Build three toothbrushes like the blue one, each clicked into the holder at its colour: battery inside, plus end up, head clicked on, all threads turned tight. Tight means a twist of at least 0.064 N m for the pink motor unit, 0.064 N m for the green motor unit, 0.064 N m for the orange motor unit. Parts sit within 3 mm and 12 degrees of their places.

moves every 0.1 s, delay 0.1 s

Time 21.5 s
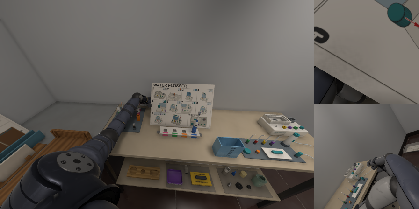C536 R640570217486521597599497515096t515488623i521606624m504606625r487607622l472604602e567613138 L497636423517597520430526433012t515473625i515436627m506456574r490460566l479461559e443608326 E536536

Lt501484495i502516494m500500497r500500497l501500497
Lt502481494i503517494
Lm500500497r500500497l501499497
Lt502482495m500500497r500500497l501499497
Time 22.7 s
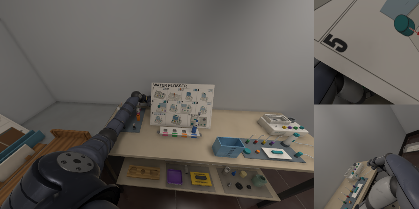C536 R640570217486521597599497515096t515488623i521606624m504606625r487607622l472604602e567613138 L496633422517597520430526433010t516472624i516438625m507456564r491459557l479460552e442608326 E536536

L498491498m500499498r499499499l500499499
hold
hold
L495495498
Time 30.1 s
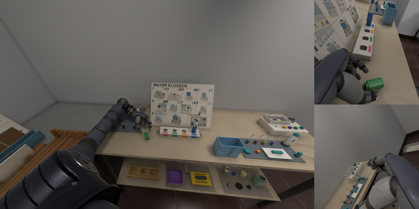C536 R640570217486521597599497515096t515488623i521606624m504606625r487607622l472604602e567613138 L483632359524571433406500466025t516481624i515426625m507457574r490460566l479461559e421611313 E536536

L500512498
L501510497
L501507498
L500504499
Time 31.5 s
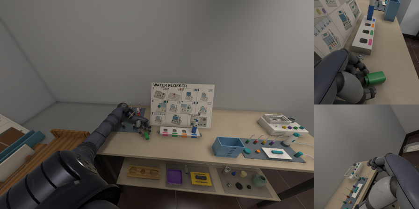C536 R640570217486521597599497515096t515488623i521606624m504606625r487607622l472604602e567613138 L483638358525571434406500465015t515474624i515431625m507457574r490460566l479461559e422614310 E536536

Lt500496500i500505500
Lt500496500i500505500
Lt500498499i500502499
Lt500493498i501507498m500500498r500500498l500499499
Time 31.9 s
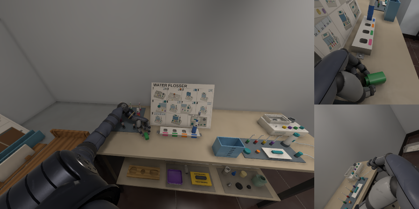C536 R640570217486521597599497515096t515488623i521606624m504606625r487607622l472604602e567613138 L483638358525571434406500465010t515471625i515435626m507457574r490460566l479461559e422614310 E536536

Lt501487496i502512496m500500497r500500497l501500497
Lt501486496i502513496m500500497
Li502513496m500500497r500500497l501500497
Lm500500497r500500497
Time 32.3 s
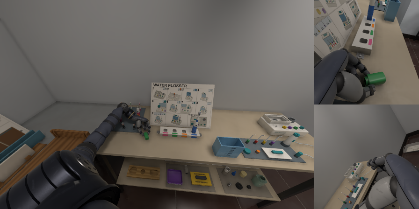C536 R640570217486521597599497515096t515488623i521606624m504606625r487607622l472604602e567613138 L483638358524571434406500465009t515470624i515436625m507457571r490460563l479461556e422614310 E536536

Lm500500497l500500498
L500499500m500500497r500500497l500500498
L500496500
L500492500m500500497r500499497l500499498
L500490500
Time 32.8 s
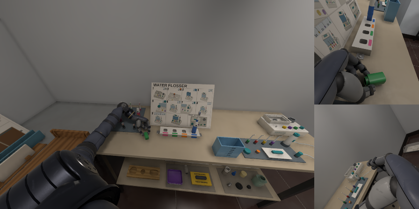C536 R640570217486521597599497515096t515488623i521606624m504606625r487607622l472604602e567613138 L483637358524571434406500465009t515470624i515436625m507456567r490460559l479461554e421613310 E536536

L500490500m500500497r500499498l500499498
L500489500
L500489500
L500493500m500499499r499499499l500499499
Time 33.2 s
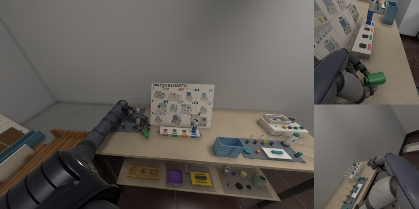C536 R640570217486521597599497515096t515488623i521606624m504606625r487607622l472604602e567613138 L483632358525571434406500465009t515470624i515436625m507456564r490459557l478460552e421612311 E536536

L500497500
hold
hold
L501497499504502502500
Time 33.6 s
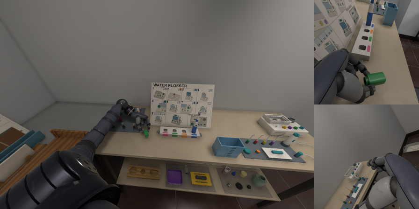C536 R640570217486521597599497515096t515488623i521606624m504606625r487607622l472604602e567613138 L483631358524571434406500465009t515470624i515436625m507456563r490458556l478459551e420612311 E536536

L501493498509506503500
L502491496516511504500
L504491494522514505500
L504491491529518505500
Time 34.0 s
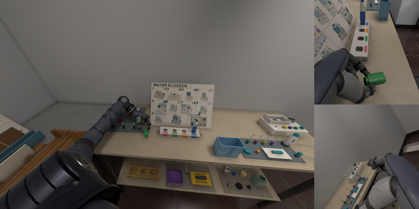C536 R640570217486521597599497515096t515488623i521606624m504606625r487607622l472604602e567613138 L484629357513583446403500477009t515470624i515436625m507456563r490458556l478459551e419610312 E536536

L503491488534521503500e489497494
L503493487537523500500e487501487
L503495487537523496500e484504480
L502498486536523493500e484510470
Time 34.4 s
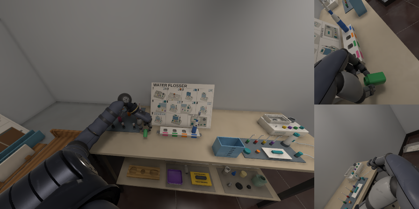C536 R640570217486521597599497515096t515488623i521606624m504606625r487607622l472604602e567613138 L485626354500600494401501510009t515470624i515436625m507456563r490458556l478459551e414608310 E536536

L501500486535523490500
L500502487532521488500
L499504489528519488500
L499506492523516488500
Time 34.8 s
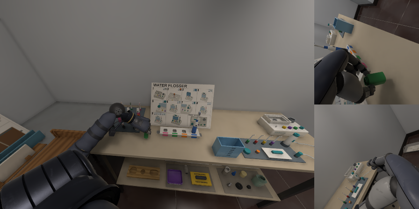C536 R640570217486521597599497515096t515488623i521606624m504606625r487607622l472604602e567613138 L486626350521589541410502543009t515470624i515436625m507456563r490458556l478459551e408615294 E536536

L499507494518513489500
L499508497512509492500
L500508498508505495500
L500508500504503498500
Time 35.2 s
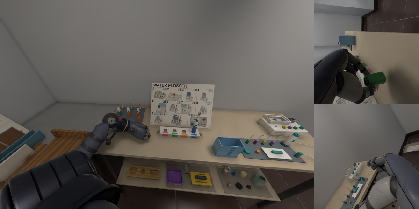C536 R640570217486521597599497515096t515488623i521606624m504606625r487607622l472604602e567613138 L486628349541572556418502558009t515470624i515436625m507456563r490458556l478459551e408621279 E536536

L500507500
L501504500
hold
L500500500
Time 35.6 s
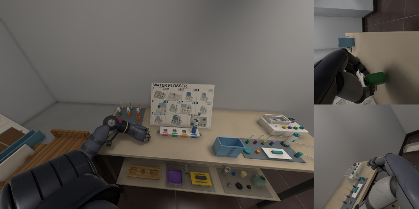C536 R640570217486521597599497515096t515488623i521606624m504606625r487607622l472604602e567613138 L487631348543570557420501559009t515470624i515436625m507456563r490458556l478459551e409622276 E536536

hold
L499500500500500499500
L498502500501500497500
L498504500502500496500
L499504500502500497500
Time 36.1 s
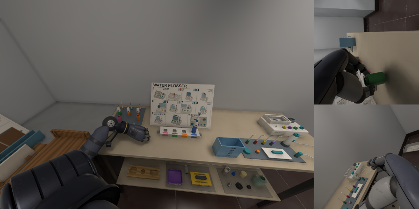C536 R640570217486521597599497515096t515488623i521606624m504606625r487607622l472604602e567613138 L486631348545569557420503559009t515470624i515436625m507456563r490458556l478459551e409622275 E536536

L499504500
Lt502487496r500499499
L500502500
hold
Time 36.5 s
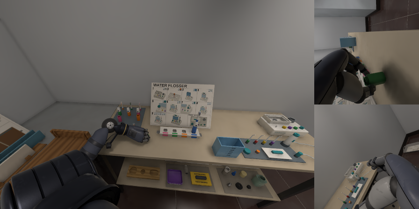C536 R640570217486521597599497515096t515488623i521606624m504606625r487607622l472604602e567613138 L486632349546567558420504560009t515470624i515436625m507456563r490458556l478459551e410623272 E536536

hold
Lt501490497i501510497
Lt500497499i500503499
Lt500501500i500499500
Lt500502500i500498500
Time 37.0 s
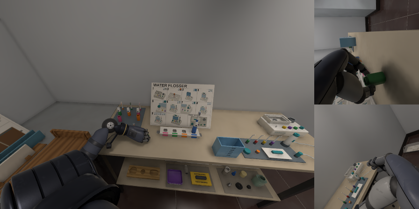C536 R640570217486521597599497515096t515488623i521606624m504606625r487607622l472604602e567613138 L486633349546567558420504560010t515470624i515435625m507456563r490457556l478459551e410623272 E536536

Lt500503500i500497500
Lt500504500i500496500
Lt500507500i500494500m500501505r500502504l500501504
Lm500500506r500501503l500501503
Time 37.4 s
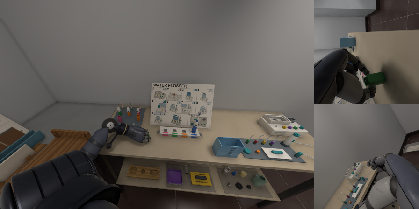C536 R640570217486521597599497515096t515488623i521606624m504606625r487607622l472604602e567613138 L486633349546567558420504560016t515474624i515431625m507456563r490457556l478459551e410623272 E536536

Lm499500506r500502507l501502506
Lt500502500m499500506r500501504l501500503
L500498500i500499500m499501505l500500503
L500490500m500500502r500500502l500500502
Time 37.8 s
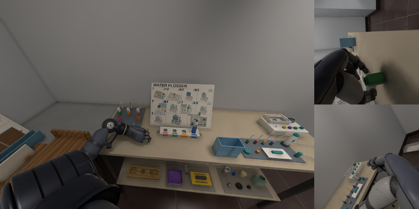C536 R640570217486521597599497515096t515488623i521606624m504606625r487607622l472604602e567613138 L486633349546567558420504560022t515479624i515427625m506456571r490460562l478460556e410623272 E536536

L500483500500500501500m500500502r500500502
L500485501497500503500r500500502
L501490501494500505500r500500502l501500501
L501494502491501507500
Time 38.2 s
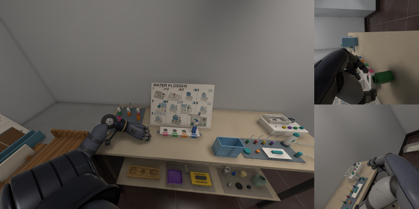C536 R640570217486521597599497515096t515488623i521606624m504606625r487607622l472604602e567613139 L486627349544570556420503560023t515479624i515426625m506457574r490460564l478461558e409621276 E536536

L501495502488501509500l501500501
L502494502486500511500
L502494502486500512500e499482537
L502495502485501512500
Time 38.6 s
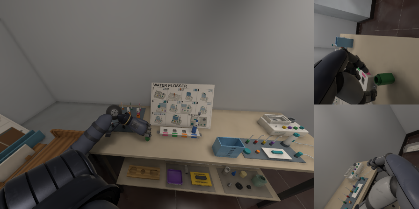C536 R640570217486521597599497515096t515488623i521606624m504606625r487607622l472604602e567613138 L486625349533585541420502560023t515479624i515426625m506457574r490460566l479461559e406614290 E536536

L502495502485501512500
L502494502486501512500
L502495502486501511500
L502496502487500510500
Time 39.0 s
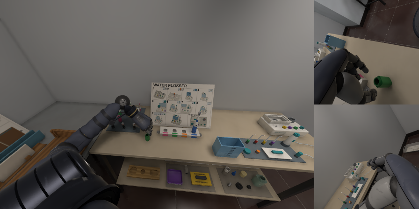C536 R640570217486521597599497515096t515488623i521606624m504606625r487607622l472604602e567613138 L486623349516597520420501561023t515479624i515426625m506457574r490460566l479461559e408605306 E536536

L502497501489500509500
L502499501491500508500
L502501501492500506500
L501504501495500504500
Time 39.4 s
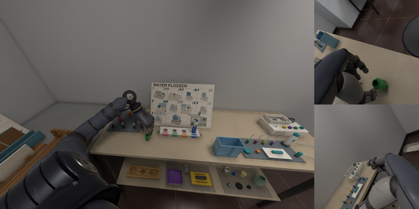C536 R640570217486521597599497515096t515488623i521606624m504606625r487607622l472604602e567613138 L487622349503600504420500560023t515479624i515426625m506457574r490460566l479461559e412600316 E536536

L501507500497500503500
hold
hold
hold
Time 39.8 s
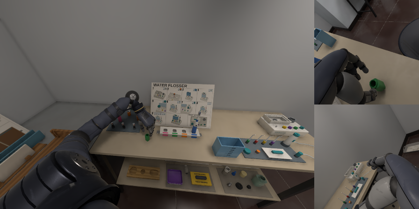C536 R640570217486521597599497515096t515488623i521606624m504606625r487607622l472604602e567613138 L487624349499600500420500560023t515479624i515426625m506457574r490460566l479461559e415601317 E536536

L499507501500501499500
L499513502501502499500
L500514502
L500512501
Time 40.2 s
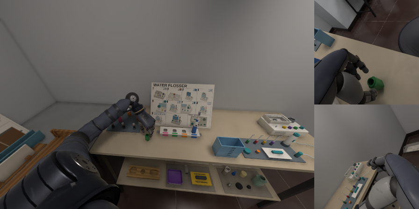C536 R640570217486521597599497515096t515488623i521606624m504606625r487607622l472604602e567613138 L487628349500600501421500562023t515479624i515426625m506457574r490460566l479461559e415602317 E536536

L500509500
L500506500
L500504500
hold
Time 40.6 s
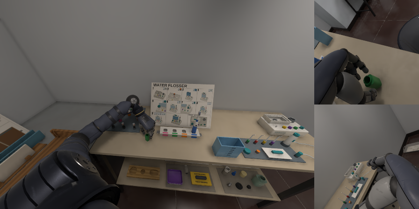C536 R640570217486521597599497515096t515488623i521606624m504606625r487607622l472604602e567613138 L487632350500600501421500562023t515479624i515426625m506457574r490460566l479461559e415603316 E536536

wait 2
Lt500496500i500504500
hold
Li500504500
Lt500497500i500504500
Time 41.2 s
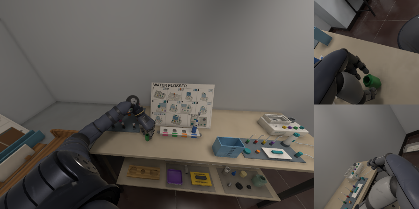C536 R640570217486521597599497515096t515488623i521606624m504606625r487607622l472604602e567613138 L487632349500600501421500562018t515476624i515429625m506457574r490460566l479461559e415603316 E536536

Li500504500
Lt500497500i500504500
Lt500497500i500504500
Li500504500
Lt500497500i500504500
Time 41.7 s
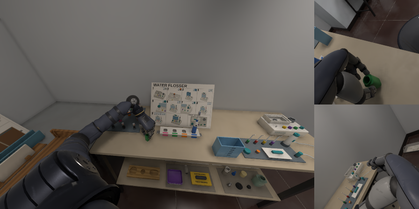C536 R640570217486521597599497515096t515488623i521606624m504606625r487607622l472604602e567613138 L487632349500600501421500562013t515473624i515434625m506457574r490460566l479461559e415603316 E536536

Lt500497500i500505500
Lt501487497i502514496m500500499r500500499l500500499
Lt503472490i505527488m500500497r500500497l500500497
Lt505461481i508537479
Lm500500497r500500497
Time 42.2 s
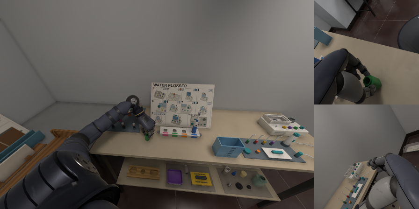C536 R640570217486521597599497515096t515488623i521606624m504606625r487607622l472604602e567613138 L487632349500600501421500562009t515471624i515438625m506457572r490460564l479461557e415603316 E536536

L500496500t505460480i508536480m500500497r500500497l501499498
L502488500500499500500m500500497l501499498
L509481502500496500500m500500497r500500497l501499498
L519476505500492500500m500500497r500499497l500500498
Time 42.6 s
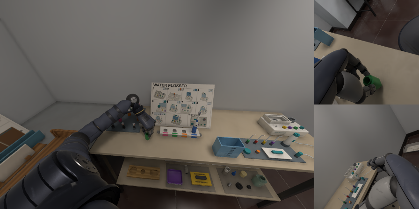C536 R640570217486521597599497515096t515488623i521606624m504606625r487607622l472604602e567613138 L488628350500600501420500561008t515470624i515438625m506456569r490460561l479460555e415602316 E536536

L530475508500488500500
L540477511500484500500t505461481m500500497r500499497l500500498
L545483513500482500500
L547489513500481500500
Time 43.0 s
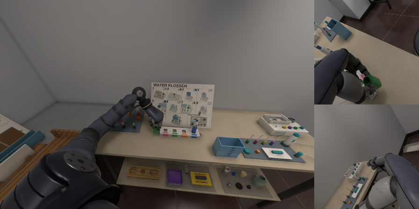C536 R640570217486521597599497515096t515488623i521606624m504606625r487607622l472604602e567613138 L502618354500600501410500543008t515470624i515438625m506456565r490459557l479459552e424602323 E536536

L547495513500482500500m500499498r500499499l500499499
L546501513501483500500
L540508511501485499500
L532513509501489499500
